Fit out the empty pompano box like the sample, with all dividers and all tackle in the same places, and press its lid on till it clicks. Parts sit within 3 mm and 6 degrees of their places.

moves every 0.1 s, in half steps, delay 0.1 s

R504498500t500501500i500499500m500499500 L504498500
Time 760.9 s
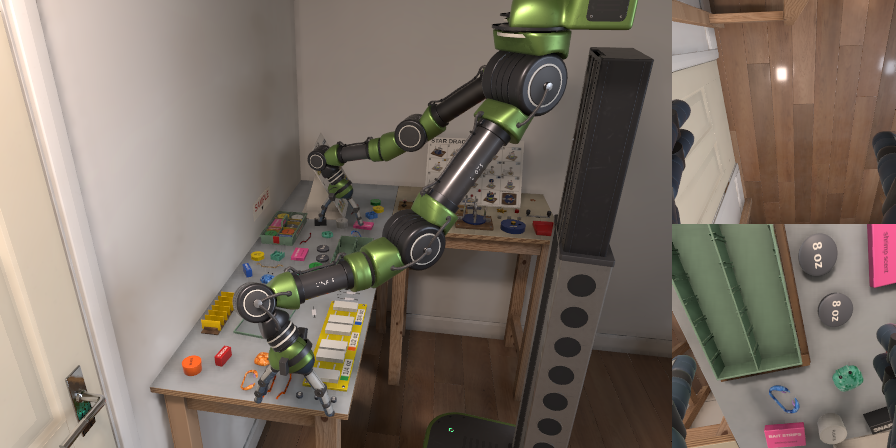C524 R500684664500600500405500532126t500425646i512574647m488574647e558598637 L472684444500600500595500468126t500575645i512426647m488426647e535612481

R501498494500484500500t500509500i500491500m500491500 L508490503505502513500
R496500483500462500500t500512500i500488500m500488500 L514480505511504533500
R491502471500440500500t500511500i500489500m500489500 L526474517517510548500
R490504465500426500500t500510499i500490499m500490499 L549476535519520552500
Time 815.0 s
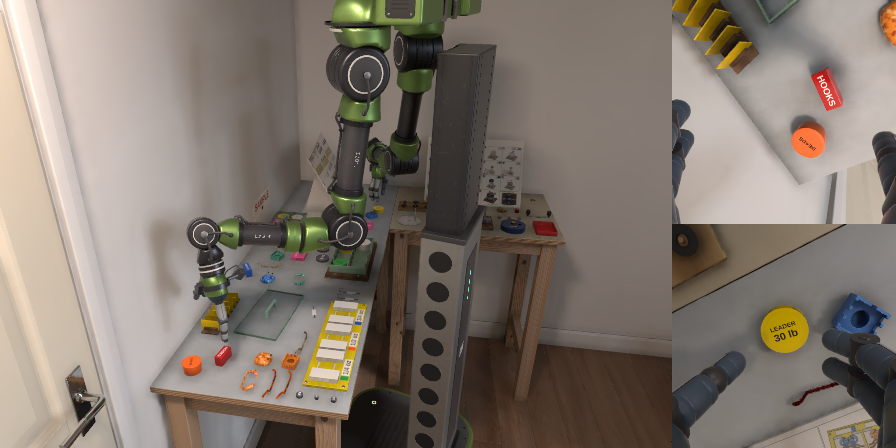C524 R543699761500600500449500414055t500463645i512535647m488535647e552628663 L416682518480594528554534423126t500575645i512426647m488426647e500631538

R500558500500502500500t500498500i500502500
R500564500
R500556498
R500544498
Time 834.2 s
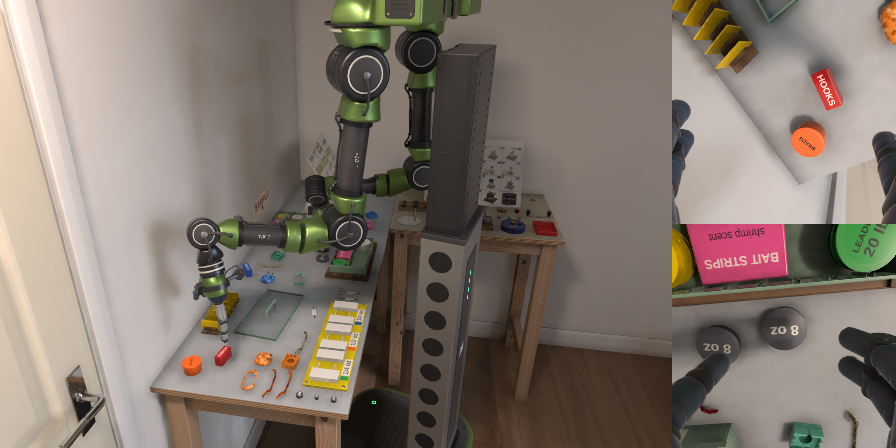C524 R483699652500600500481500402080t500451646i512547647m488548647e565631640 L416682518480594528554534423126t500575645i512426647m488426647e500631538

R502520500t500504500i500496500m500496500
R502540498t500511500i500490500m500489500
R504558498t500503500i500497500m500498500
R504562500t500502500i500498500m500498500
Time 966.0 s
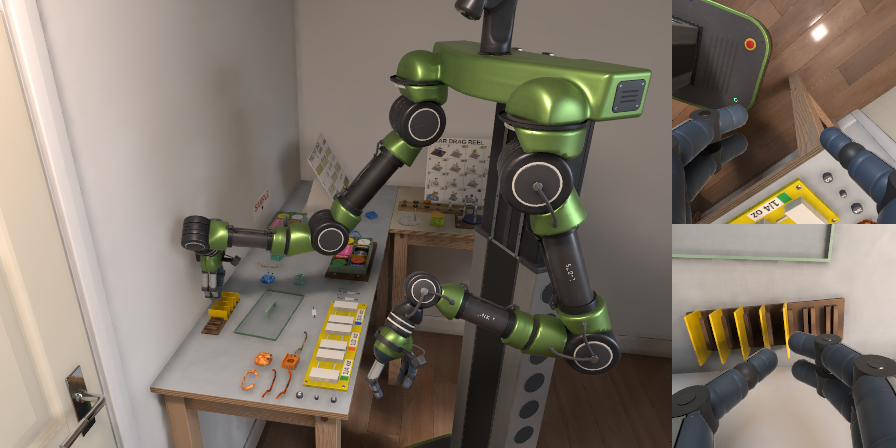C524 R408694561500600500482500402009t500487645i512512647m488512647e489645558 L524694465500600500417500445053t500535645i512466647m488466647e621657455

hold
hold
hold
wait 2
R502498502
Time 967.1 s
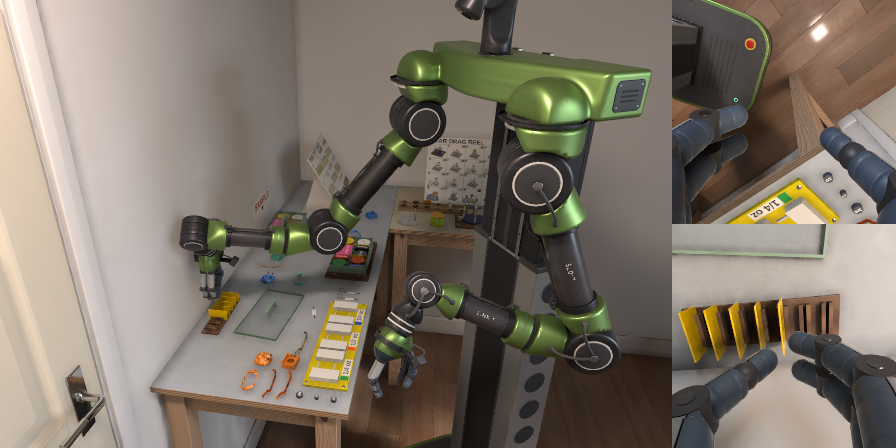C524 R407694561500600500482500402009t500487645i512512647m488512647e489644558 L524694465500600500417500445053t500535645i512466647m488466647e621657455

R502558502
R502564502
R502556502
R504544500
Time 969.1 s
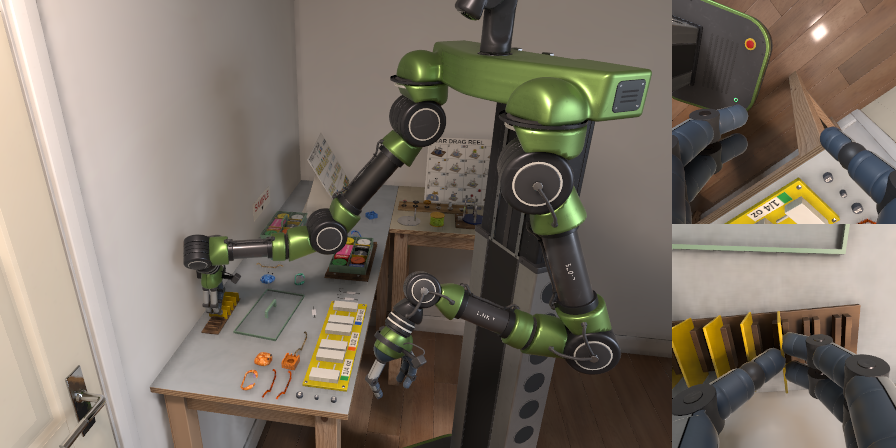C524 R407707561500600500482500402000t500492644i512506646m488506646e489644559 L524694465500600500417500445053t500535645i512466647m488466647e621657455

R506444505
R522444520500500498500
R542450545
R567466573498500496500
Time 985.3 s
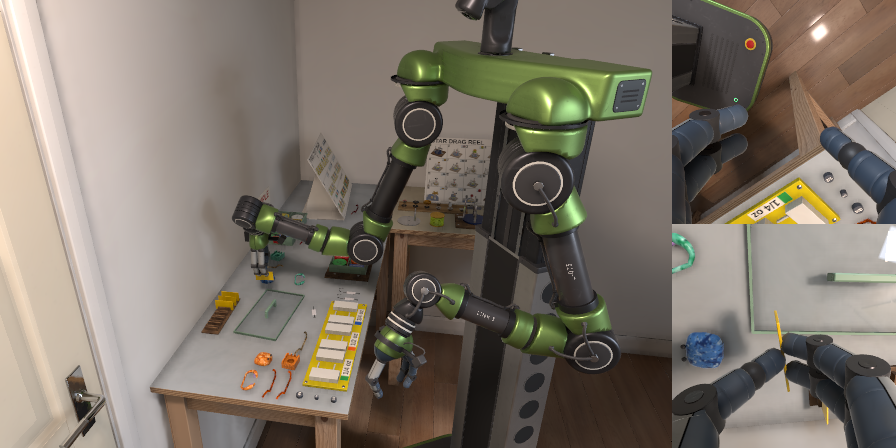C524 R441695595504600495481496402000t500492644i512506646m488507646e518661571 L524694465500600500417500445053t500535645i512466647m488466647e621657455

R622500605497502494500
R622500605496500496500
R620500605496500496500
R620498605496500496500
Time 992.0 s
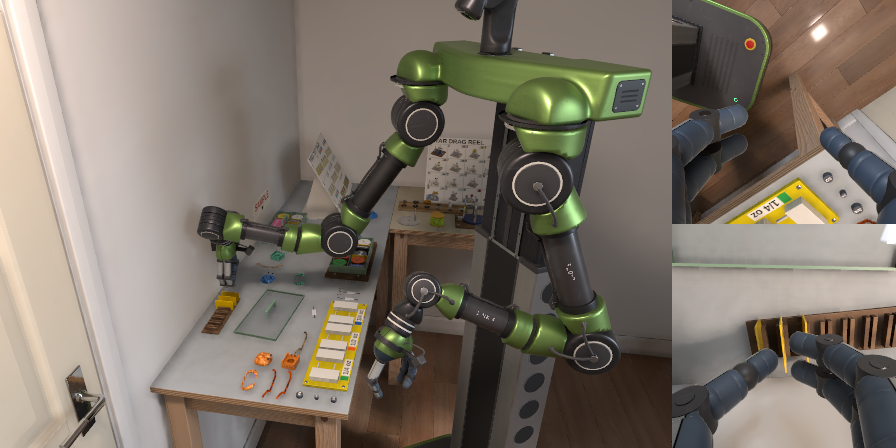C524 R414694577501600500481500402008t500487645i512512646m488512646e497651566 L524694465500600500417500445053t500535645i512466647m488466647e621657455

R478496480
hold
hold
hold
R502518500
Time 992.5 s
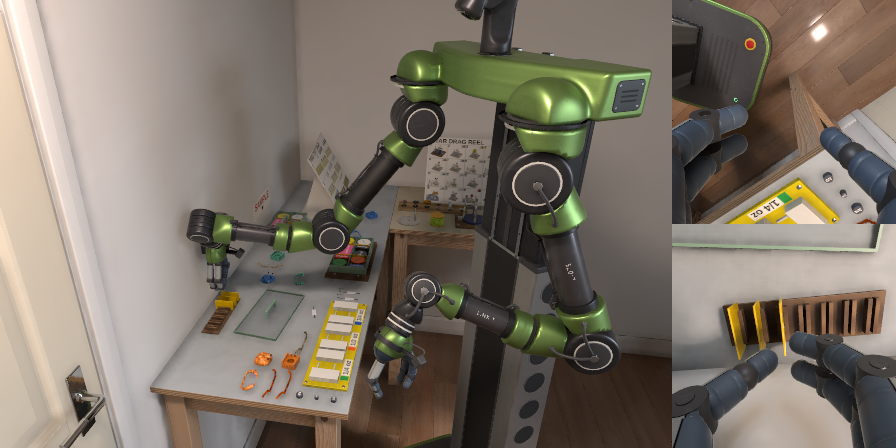C524 R409694573500600500481500402008t500487645i512512646m488512646e492647563 L524694465500600500417500445053t500535645i512466647m488466647e621657455

R502538500500498502500
R502558500
R502562500
R502556500
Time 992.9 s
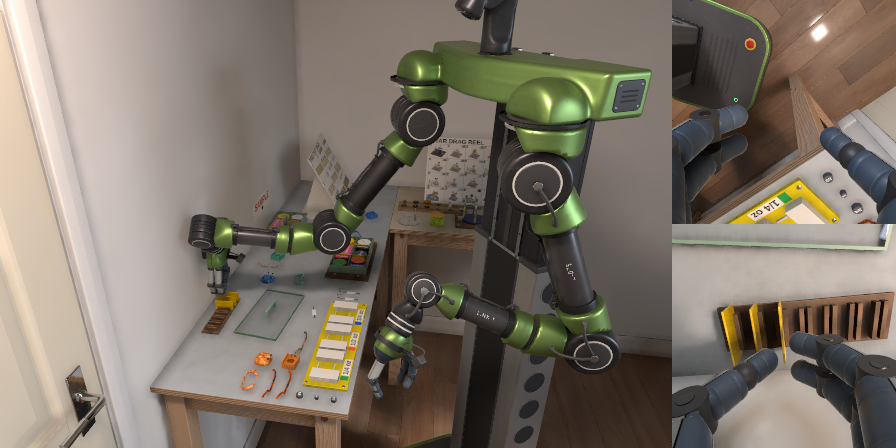C524 R409700573500600500482500402008t500487645i512512646m488512646e492647564 L524694465500600500417500445053t500535645i512466647m488466647e621657455

R502542500500500500500
R502524500
R502510500
hold
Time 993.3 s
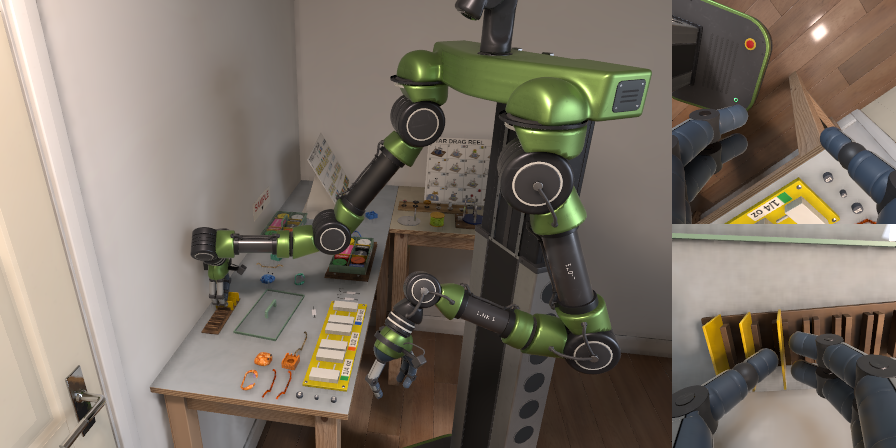C524 R409708573500600500482500402008t500487645i512512646m488512646e492647564 L524694465500600500417500445053t500535645i512466647m488466647e621657455

hold
hold
Rt500503500i500496500m500496500
hold
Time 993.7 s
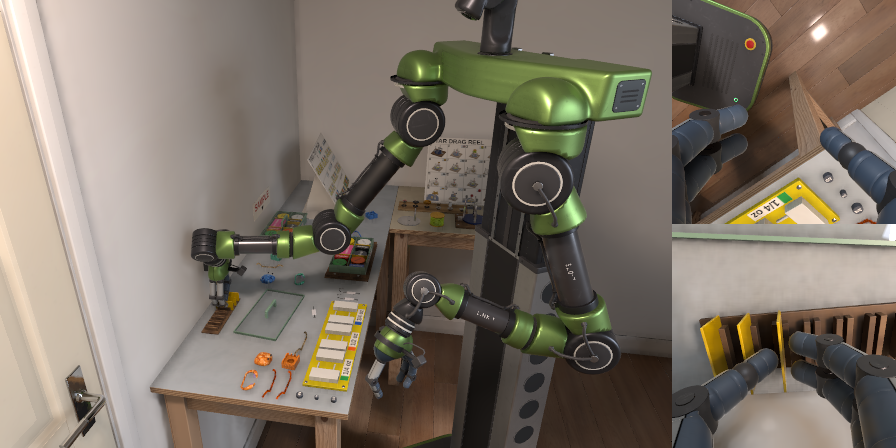C524 R409708573500600500482500402008t500487645i512512646m488512646e492647564 L524694465500600500417500445053t500535645i512466647m488466647e621657455

Ri500496500m500496500
Rt500503501i500495500m500495500
Rt500503501
Rt500504500i500496500m500496500
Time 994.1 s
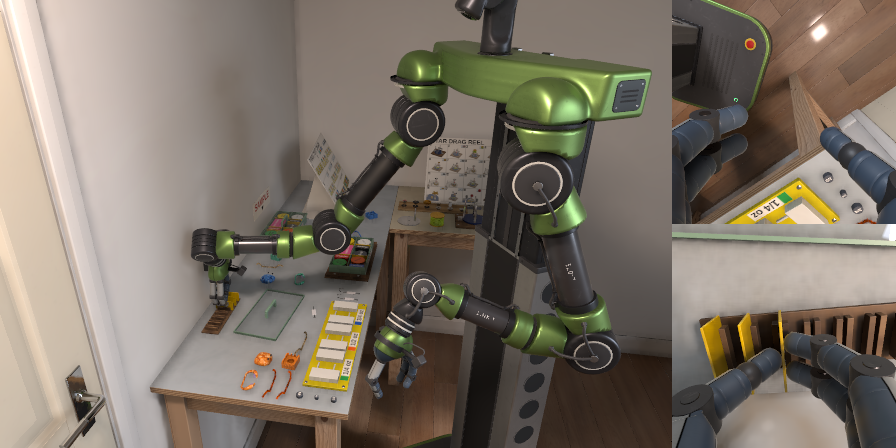C524 R409708573500600500482500402001t500490645i512508646m488508646e492647564 L524694465500600500417500445053t500535645i512466647m488466647e621657455

Rt500503498i500498499m500498499
Rt500507496i500494497m500494497
Rt500512493i500491495m500491495
Rt500511494
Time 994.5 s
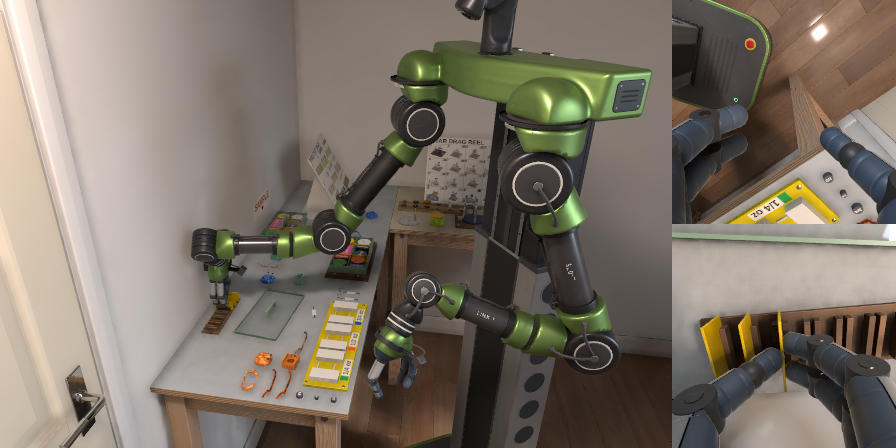C524 R409708573500600500482500402000t500491645i512507647m488506647e492647564 L524694465500600500417500445053t500535645i512466647m488466647e621657455

R502494500t500512495i500491496m500491496
R502480500t500511495
R502464500
R502450500
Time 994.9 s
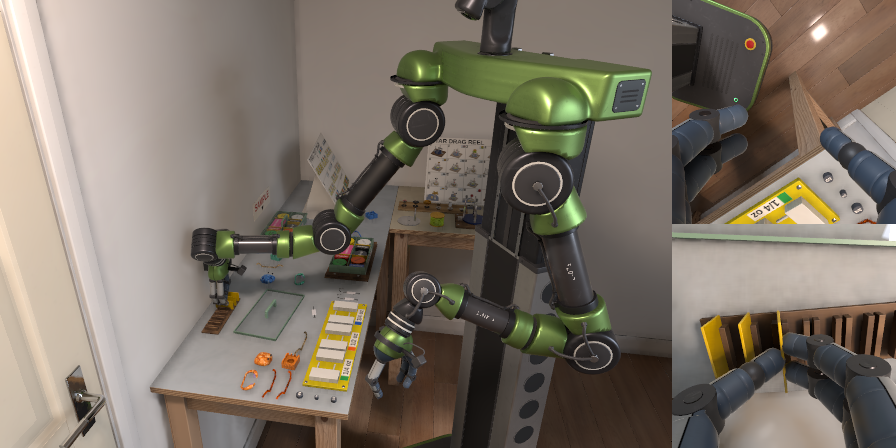C524 R409708573500600500482500402000t500492644i512506646m488506646e492647564 L524694465500600500417500445053t500535645i512466647m488466647e621657455

R510444505
R526444519498500498500
R550452537
R580468561496502496500
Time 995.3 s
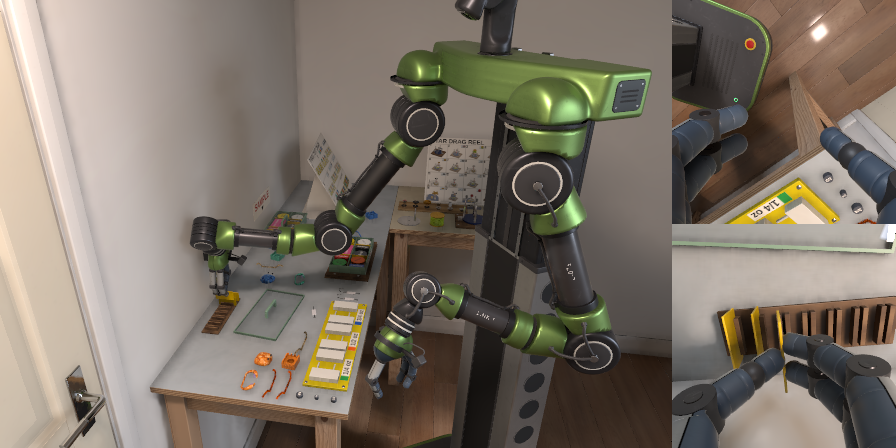C524 R411699574500600500482500402000t500492644i512506646m488506646e494648564 L524694465500600500417500445053t500535645i512466647m488466647e621657455

R603484577494502495500
R616494587494502495500
R619498589494502495500
R619500589496502496500
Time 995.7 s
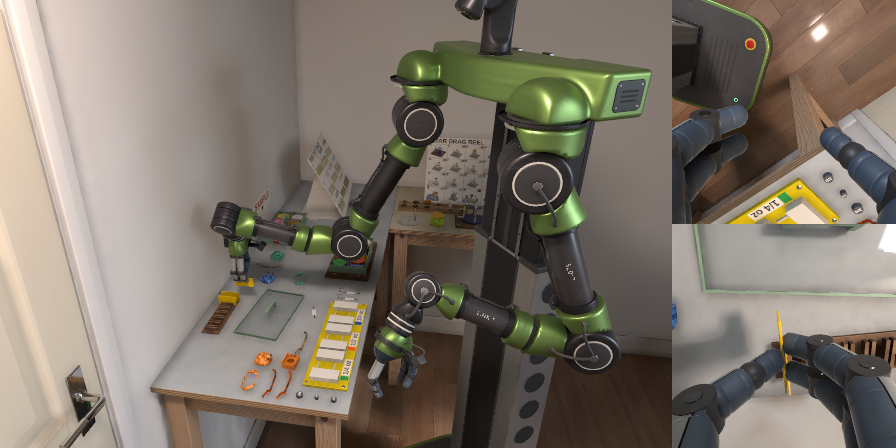C524 R426695586502600497481497402000t500492644i512506646m488506646e507656569 L524694465500600500417500445053t500535645i512466647m488466647e621657455

R617500589497500494500
R617500589497500494500
R619500589495502493500
R619500589
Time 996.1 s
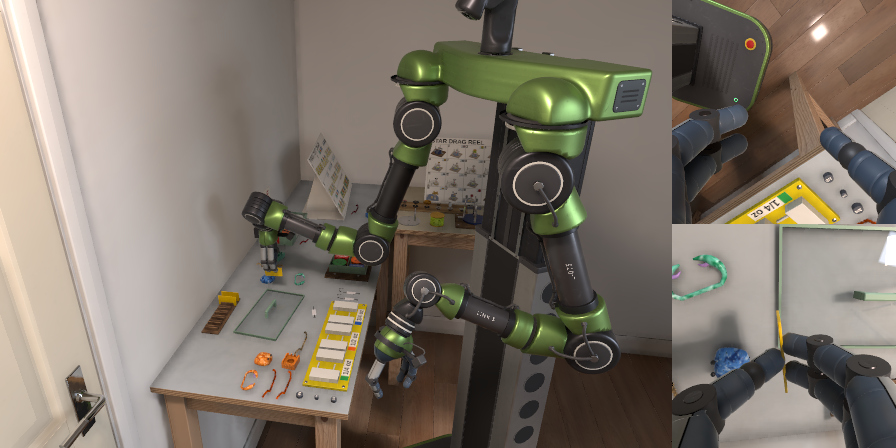C524 R445695599504600494481495402000t500492644i512506646m488506646e523662573 L524694465500600500417500445053t500535645i512466647m488466647e621657455

R619498589496502496500
R617498589496500496500
R617498589497500494500
R618500587497502494500
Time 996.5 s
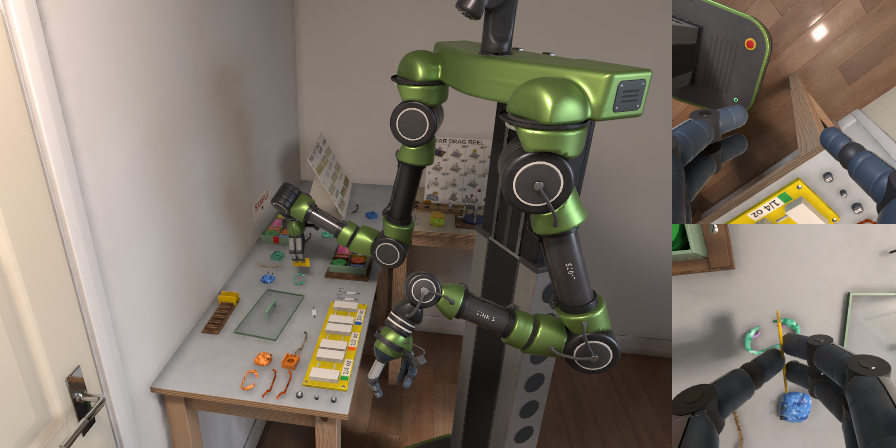C524 R468695616507599490480492402000t500492644i512506646m488506646e537664573 L524694465500600500417500445053t500535645i512466647m488466647e621657455

R616500587497502494500
R608502580496502496500
R595506570496500496500
R573514554
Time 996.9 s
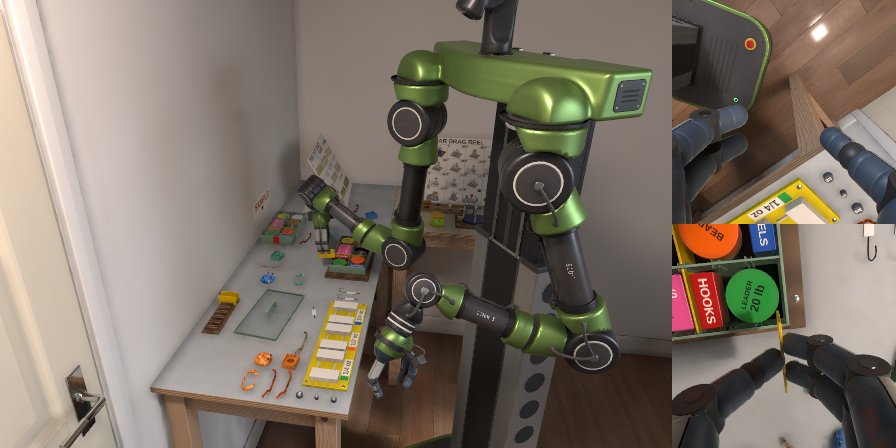C524 R488695631510599487478489403000t500492644i512506646m488506646e544665571 L524694465500600500417500445053t500535645i512466647m488466647e621657455

R548520537
R526516519500500498500
hold
hold
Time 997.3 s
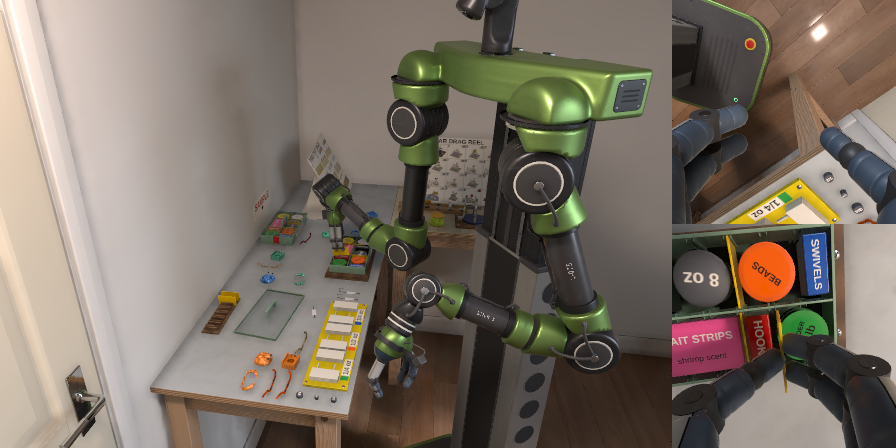C524 R499698638511598486478488403000t500492644i512506646m488506646e546665569 L524694465500600500417500445053t500535645i512466647m488466647e621657455

hold
R500498500
R500498500502500500500
R498498500506498501500
R498500500
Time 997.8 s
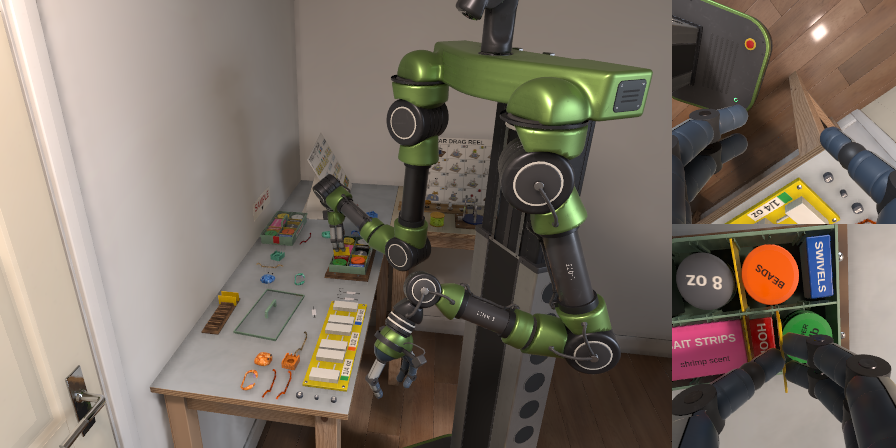C524 R499698638511598486478489403000t500492644i512506646m488506646e546665569 L524694465500600500417500445053t500535645i512466647m488466647e621657455

R500504498
R502508498
R502510498
R500510500m500490495
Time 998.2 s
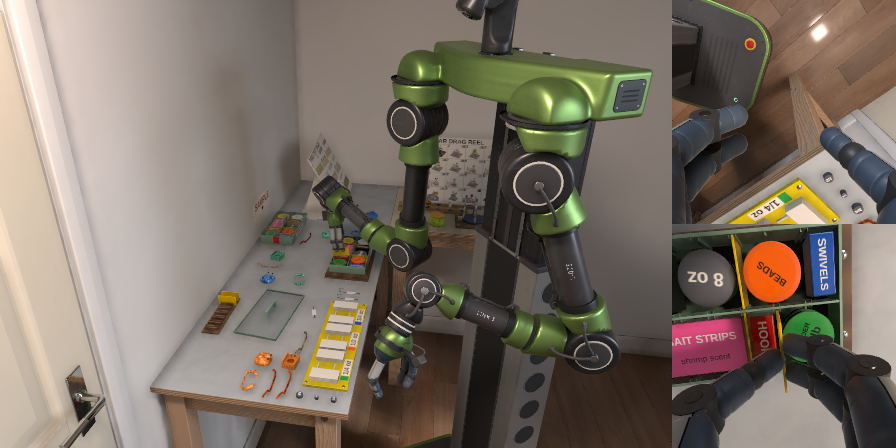C524 R499699638511599488479491403000t500492644i512506646m488506646e547665569 L524694465500600500417500445053t500535645i512466647m488466647e621657455

R498508502
R496506502
R498506500
R500506500
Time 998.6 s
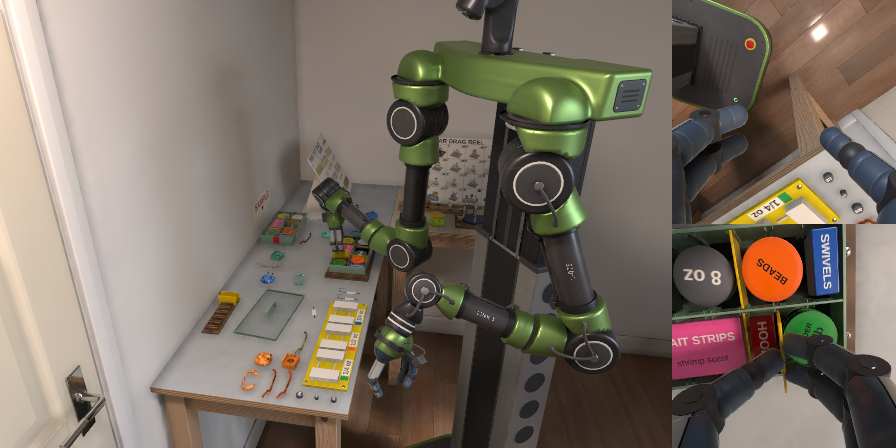C524 R498700638511599488479491403000t500492644i512506646m488506646e547665569 L524694465500600500417500445053t500535645i512466647m488466647e621657455

R502508498502498502500
R504510498501498508500
R506510499503500514500
R508510499504500519500
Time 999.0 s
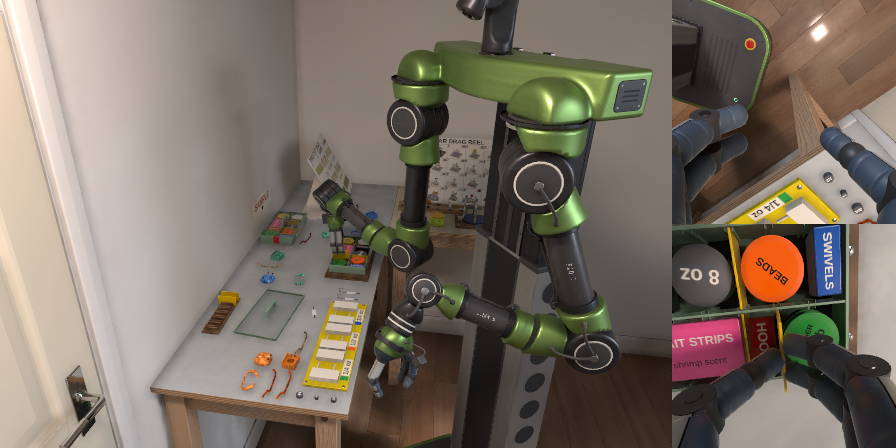C524 R498702638510599489480491402000t500492644i512506646m488506646e548665568 L524694465500600500417500445053t500535645i512466647m488466647e621657455

R508510499504500519500
R506508499503500514500
R504508498
R502504500502500504500
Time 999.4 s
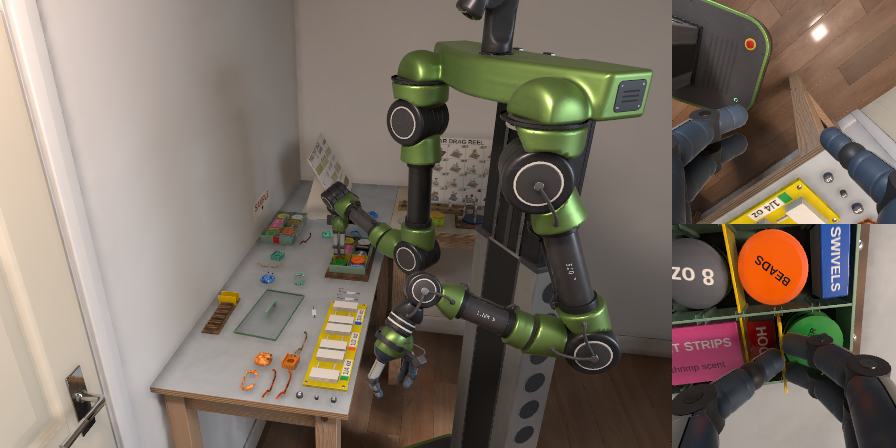C524 R499704638500600491481491402000t500492644i512506646m488506646e552665563 L524694465500600500417500445053t500535645i512466647m488466647e621657455

hold
hold
hold
Rt500507497i500494497m500494497
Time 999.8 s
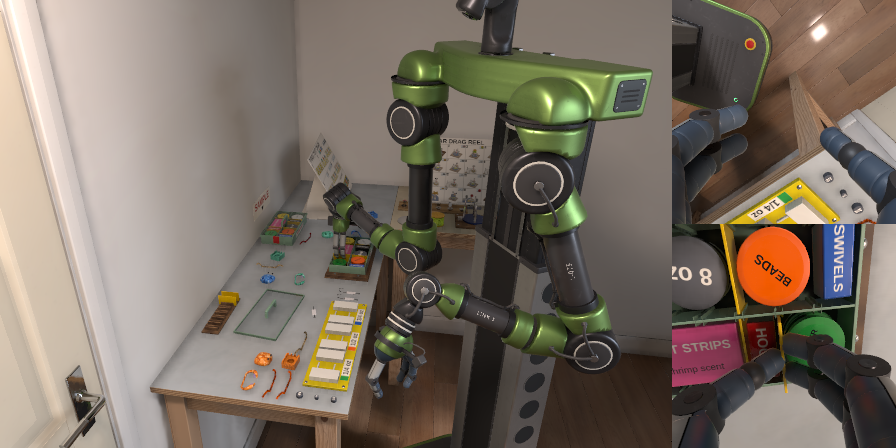C524 R499704638498600491481491402000t500492644i512506646m488506646e553665562 L524694465500600500417500445053t500535645i512466647m488466647e621657455

Rt500502499i500499499m500498499
Rt500499500i500501500m500501500
Rt500497500i500502500m500502500
Rt500497500i500503500m500503500
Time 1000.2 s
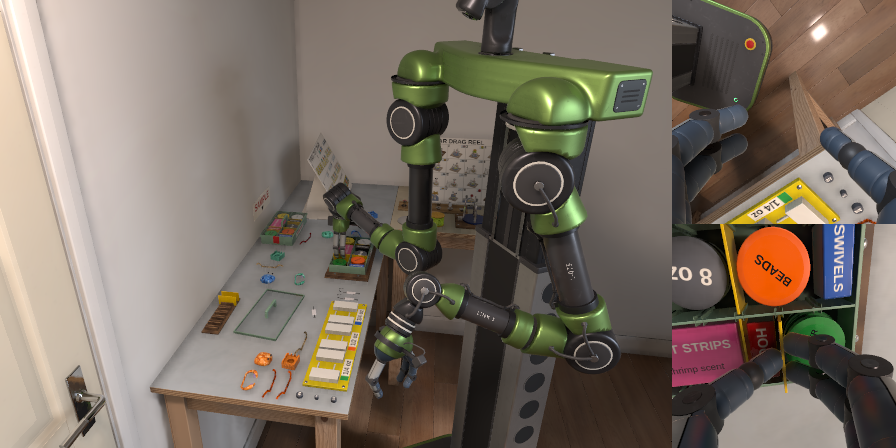C524 R499704638498600492481491402000t500491645i512508646m488507646e553665562 L524694465500600500417500445053t500535645i512466647m488466647e621657455

hold
Ri500503500m500503500
hold
R502496500t500499500m500502500
R502486498i500501500
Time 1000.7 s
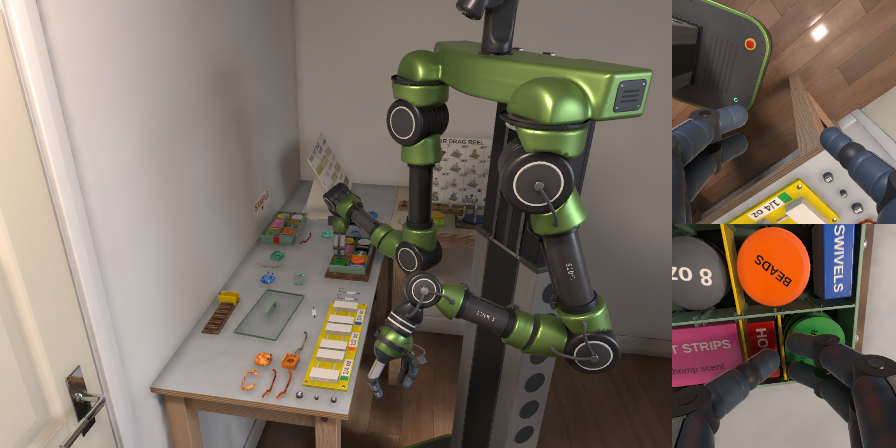C524 R499704638498600492481491402006t500488645i512511646m488510646e553665562 L524694465500600500417500445053t500535645i512466647m488466647e621657455

R493476493t500499501
R470472477
R440474458502500500500m500501500
R408480438
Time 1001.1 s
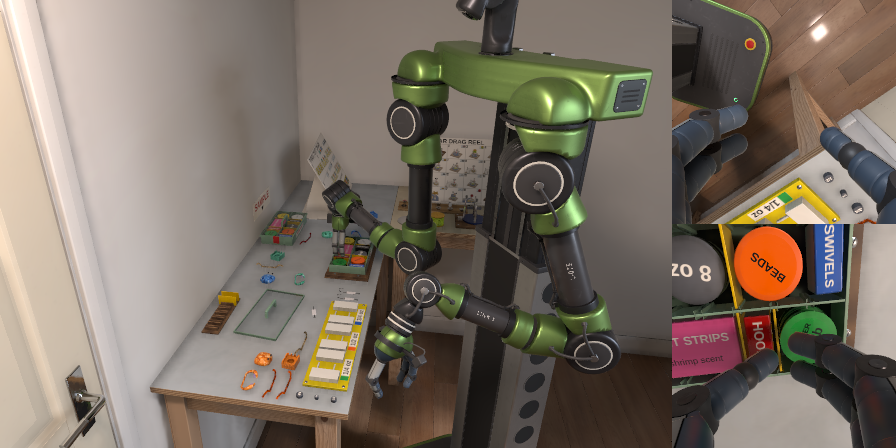C524 R498701637498600492481491402008t500487645i512512646m488511646e552665563 L524694465500600500417500445053t500535645i512466647m488466647e621657455

R388486422502500500500
R376490415502500498500
R375492410504500498500
R373492410
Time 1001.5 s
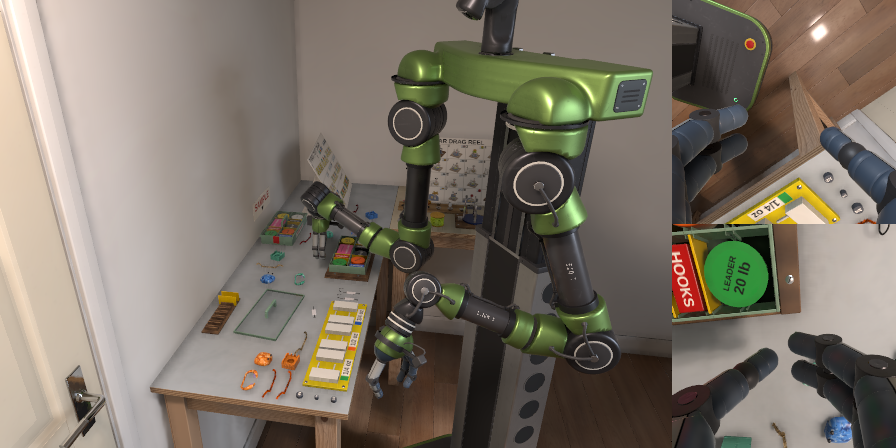C524 R480698625499600494481493402008t500487646i512512646m488512646e548665568 L524694465500600500417500445053t500535645i512466647m488466647e621657455

R373490410502500500500
R373490410502500502500
R373490410502498500500
R375490410502498500500
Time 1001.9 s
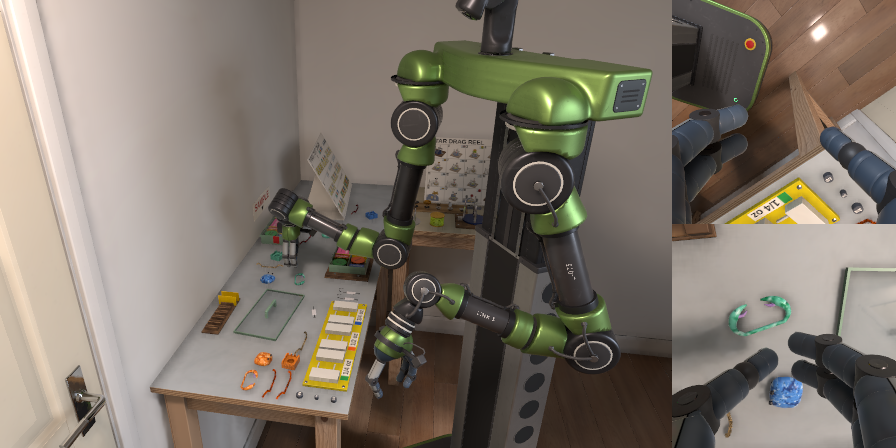C524 R457697610500600496481496402008t500487646i512512646m488512646e534664572 L524694465500600500417500445053t500535645i512466647m488466647e621657455

R375488410502498500500
R375488410502500500500
R376490413502500502500
R384490417502500502500
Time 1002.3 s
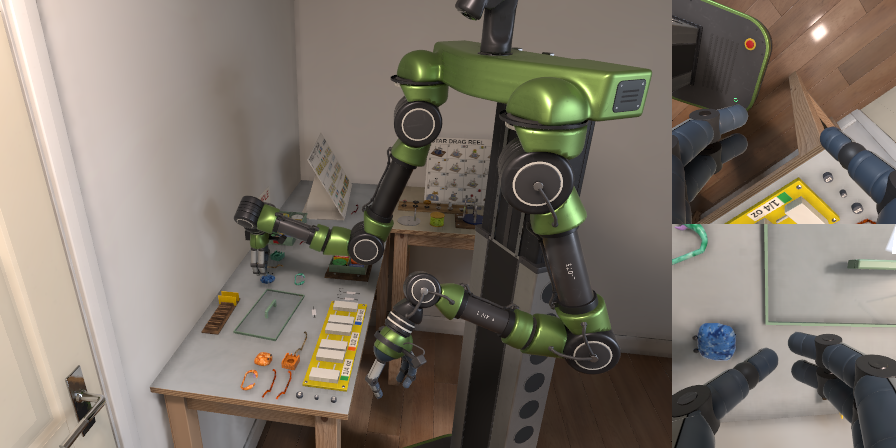C524 R434696595500600498482498402008t500487646i512512646m488512646e514659571 L524694465500600500417500445053t500535645i512466647m488466647e621657455

R397490425502500502500
R420490439502500500500
R442492458
R468494477
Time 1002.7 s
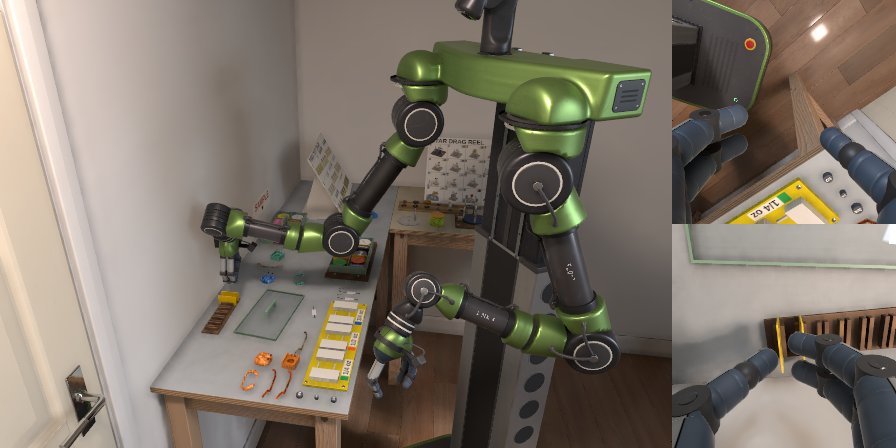C524 R415694582500600500482500402008t500487646i512512646m488512646e497651567 L524694465500600500417500445053t500535645i512466647m488466647e621657455

hold
hold
hold
R502518500
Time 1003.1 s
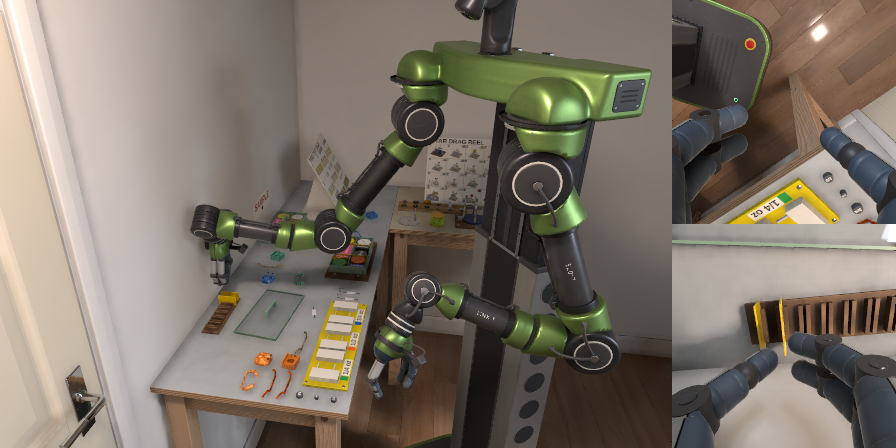C524 R411694580500600500482500402008t500487646i512512646m488512646e493648566 L524694465500600500417500445053t500535645i512466647m488466647e621657455

R502540500
R502558500
R502564500500498502500
R502556500
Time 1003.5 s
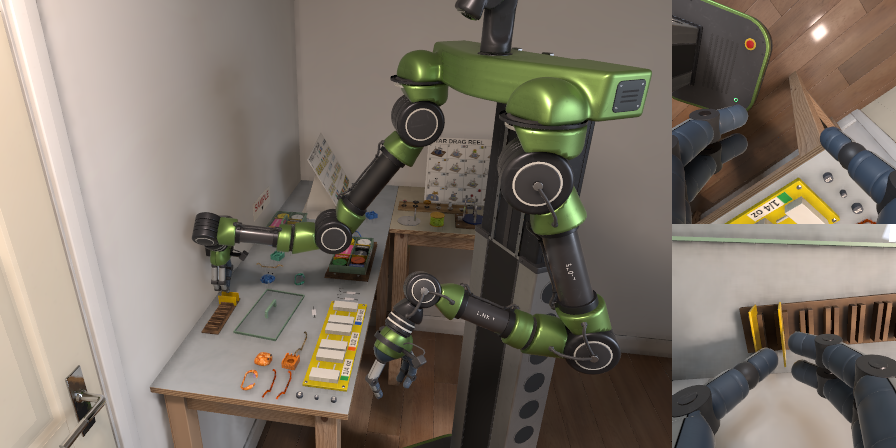C524 R410701579500600500482500402008t500487646i512512646m488512646e493648566 L524694465500600500417500445053t500535645i512466647m488466647e621657455

R502544500
R502524500
hold
hold
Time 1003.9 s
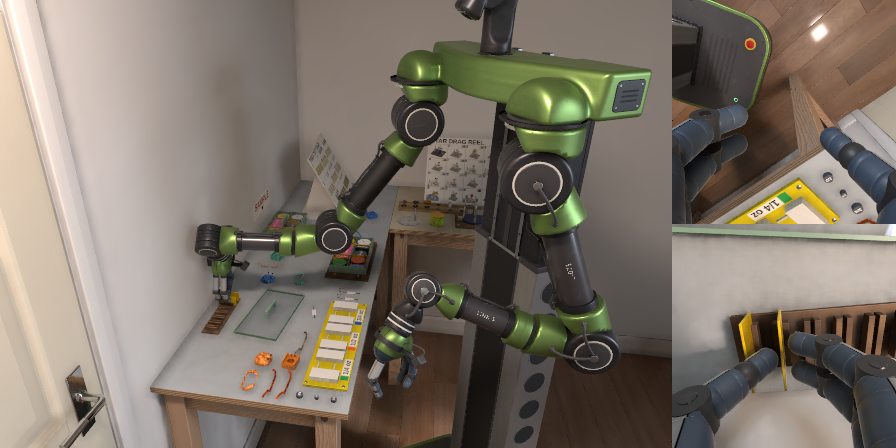C524 R410708580500600500482500402008t500487646i512512646m488512646e494648566 L524694465500600500417500445053t500535645i512466647m488466647e621657455

hold
Rt500505500i500497501m500497501
Ri500496501m500496501
Rt500506500i500496500m500495500
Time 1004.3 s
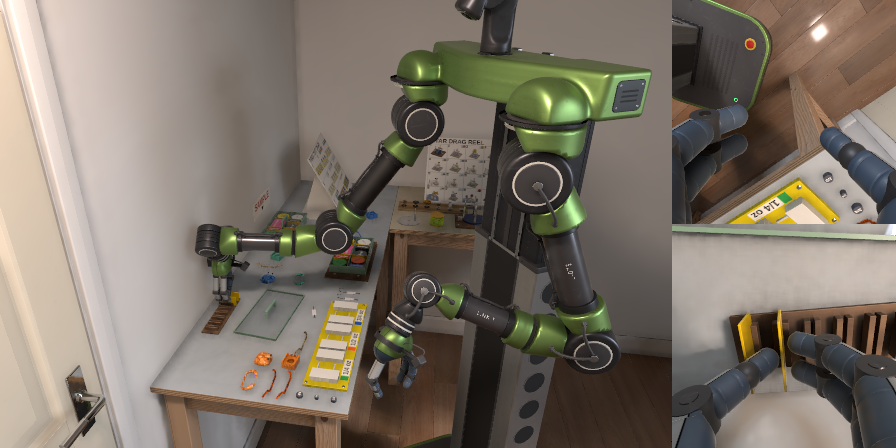C524 R410708580500600500482500402005t500489646i512511647m488512647e494648566 L524694465500600500417500445053t500535645i512466647m488466647e621657455

Rt500505500i500494500m500494500
R502496500t500503499i500497499m500497499
R502484500t500507496i500493497m500494497
R502468500t500512493i500490495m500491495
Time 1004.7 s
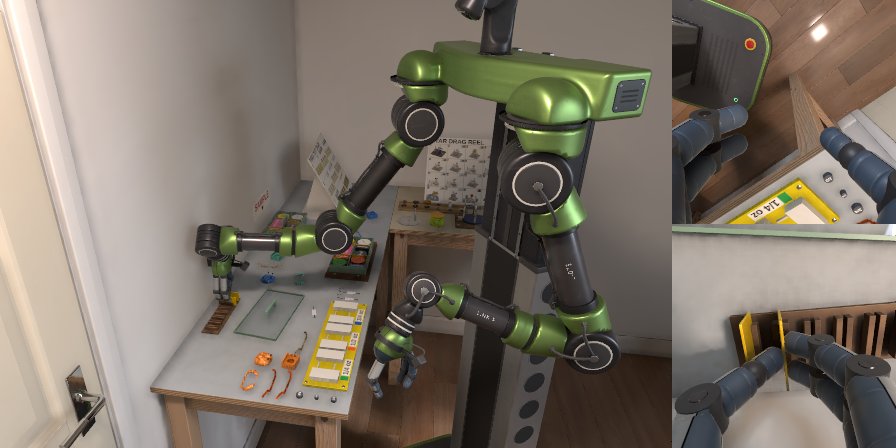C524 R410708580500600500482500402000t500492646i512508647m488508647e494648566 L524694465500600500417500445053t500535645i512466647m488466647e621657455

R502452500t500513493i500490495m500491495
R508444503m500490496
R526444517500500498500
R551450535498502498500
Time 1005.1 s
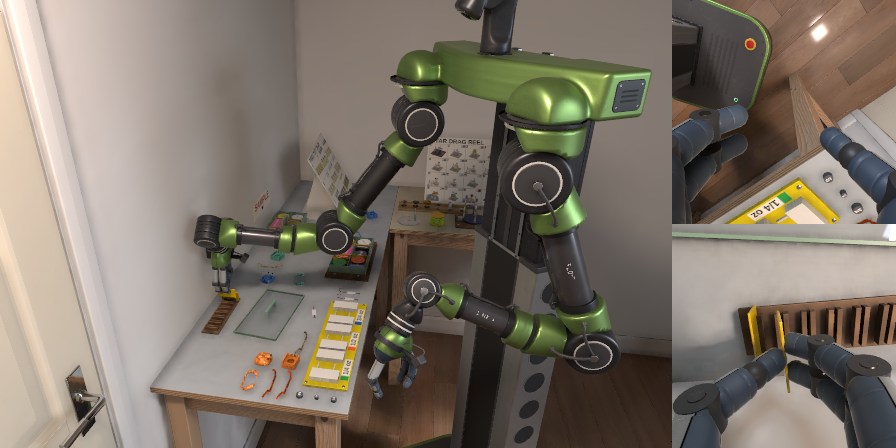C524 R411700580499600500482500402000t500493645i512507647m488508646e494649566 L524694465500600500417500445053t500535645i512466647m488466647e621657455

R582466561496502496500i500490496
R606482580496502496500
R621494589496502496500
R625498592496502496500
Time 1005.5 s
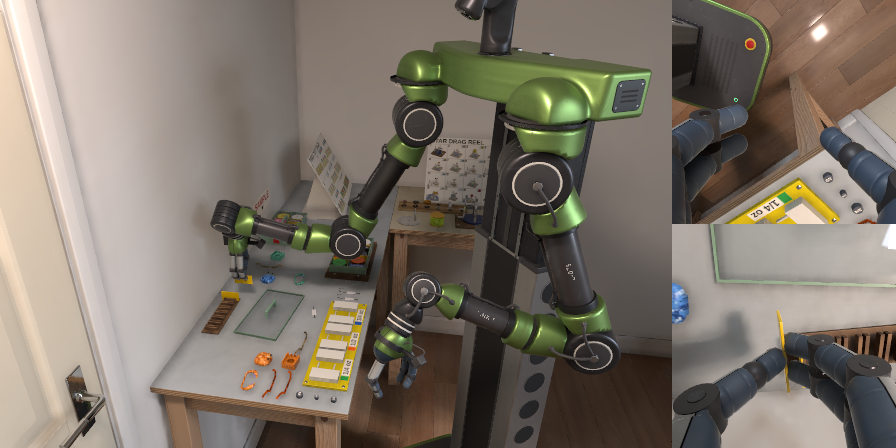C524 R425695590501600498482498402000t500493645i512507647m488507646e504654570 L524694465500600500417500445053t500535645i512466647m488466647e621657455

R625498592496502496500
R625498592496500496500
R627500592497500494500
R627500592497502494500
